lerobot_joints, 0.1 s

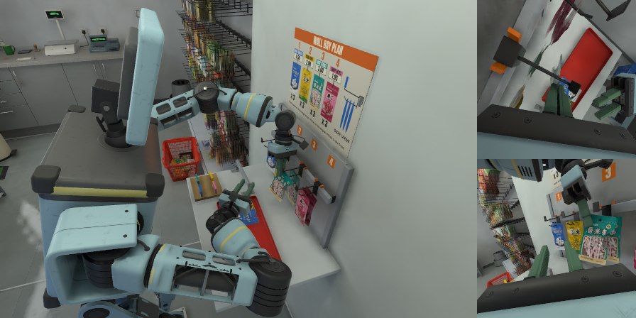R joints 97 25 -118 121 -47 -64 -63, 450 58 1021, 70 70 11, 71 -71 1, 31. L joints 127 12 -119 59 135 -75 144, 586 62 1040, -13 -27 -95, -94 -28 21, 2. Torso joints 462. Base. Camera 207 -622 1674, 24 77 -59, 96 -29 0
{"right_j1.pos": 97.3, "right_j2.pos": 24.7, "right_j3.pos": -117.9, "right_j4.pos": 120.9, "right_j5.pos": -46.6, "right_j6.pos": -64.4, "right_j7.pos": -63.1, "right_grip.pos": 28, "left_j1.pos": 126.7, "left_j2.pos": 11.6, "left_j3.pos": -118.6, "left_j4.pos": 58.9, "left_j5.pos": 135.2, "left_j6.pos": -75.1, "left_j7.pos": 144.2, "left_grip.pos": 2, "t1.pos": 462.4, "forward.pos": 0.0, "left.pos": 0.0, "turn_left.pos": 0.0}

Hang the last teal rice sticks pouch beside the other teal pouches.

{"right_j1.pos": 97.3, "right_j2.pos": 24.7, "right_j3.pos": -117.9, "right_j4.pos": 120.9, "right_j5.pos": -46.6, "right_j6.pos": -64.4, "right_j7.pos": -63.1, "right_grip.pos": 28, "left_j1.pos": 125.9, "left_j2.pos": 11.1, "left_j3.pos": -118.4, "left_j4.pos": 57.2, "left_j5.pos": 135.1, "left_j6.pos": -75.5, "left_j7.pos": 143.4, "left_grip.pos": 0, "t1.pos": 462.4, "forward.pos": 0.2, "left.pos": 0.0, "turn_left.pos": 0.0}
